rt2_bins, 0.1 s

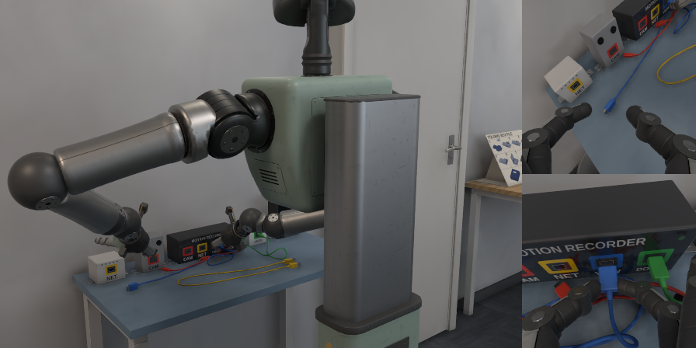R 664 -124 824, 81 -3 -58, -3 -100 1, 12, tips 0 -16 143, 23 87 141, 0 14 145, -23 78 145. L 513 247 937, 72 -40 -56, -65 -66 -37, 35, tips 0 27 144, 23 -102 129, 0 -26 146, -23 -102 129. Base. Camera -818 795 1423, 79 -58 -20, -59 -80 -1

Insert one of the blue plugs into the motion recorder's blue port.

0 129 128 128 128 128 128 255 128 128 128 128 128 128 128 128 128 128 128 128 128 128 128 128 128 128 183 128 128 128 128 128 128 128 128 128 128 128 128 128 128 128
